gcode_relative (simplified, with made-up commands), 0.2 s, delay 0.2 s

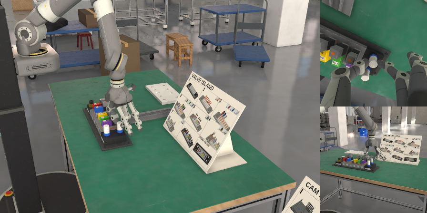R 310 -454 94, 1 0 -100, 29 -96 0, 20, tips 0 -24 175, 30 99 175, 0 19 177, -30 108 170. Base. Camera -180 -1741 809, 43 80 -42, 88 -47 0

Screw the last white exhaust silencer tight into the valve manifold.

G91 G1 X0.0 Y0.0 Z0.0 A0.0 B0.0 C0.0 S23.9
